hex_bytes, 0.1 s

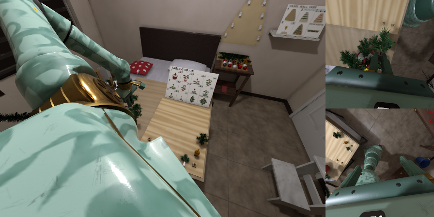R 398 170 -96, 0 100 0, 56 0 -83, 110. L -178 478 459, 0 100 -1, -41 -1 -91, 11. Base. Head 56 49. Camera 819, 0 75 66, 100 0 0

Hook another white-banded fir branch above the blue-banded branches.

8008008008008008000006E97E87428027FB970FEF800800800800800
